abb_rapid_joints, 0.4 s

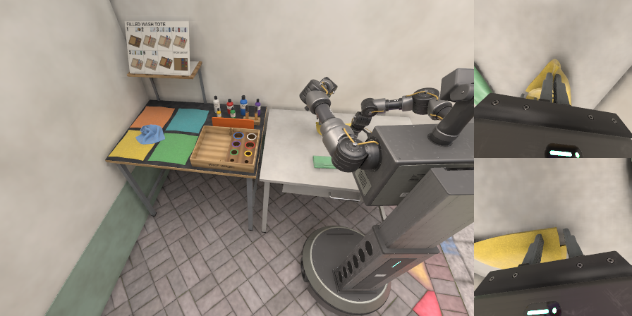R joints 85 -1 -112 74 -62 -5 103, 559 -5 795, 12 7 -99, -88 47 -8, 40. L joints 96 12 -121 61 -57 24 39, 659 160 880, 3 -17 -98, 96 -26 7, 4. Torso joints 729. Base. Camera -506 628 1855, 67 5 -74, 1 -100 -6
T_ROB_R: MoveAbsJ [84.6,-0.7,-112.0,73.8,-61.7,-5.1,103.0], vmax, fine, tool0;
T_ROB_R: g_MoveTo 39.9;
T_ROB_L: MoveAbsJ [95.8,12.4,-121.1,60.7,-56.6,23.9,39.1], vmax, fine, tool0;
T_ROB_L: g_MoveTo 4.0;
Set_torso [728.5];
Set_base [0.0,0.0,0.0];

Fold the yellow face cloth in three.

T_ROB_R: MoveAbsJ [84.6,-0.6,-112.2,72.7,-61.4,-4.6,101.8], vmax, fine, tool0;
T_ROB_R: g_MoveTo 27.7;
T_ROB_L: MoveAbsJ [95.8,12.4,-121.1,60.6,-56.7,24.0,39.2], vmax, fine, tool0;
T_ROB_L: g_MoveTo 2.4;
